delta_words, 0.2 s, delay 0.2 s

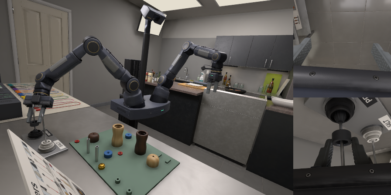R -499 333 636, 14 77 -62, 98 0 22, 33. L 461 152 964, 0 100 0, 71 0 71, 110. Base. Camera 1291, 3 25 97, 99 -11 0

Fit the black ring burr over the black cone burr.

R down 12 away 1 tipaway 0 close 10 L right 0 tipaway 0 B500500500
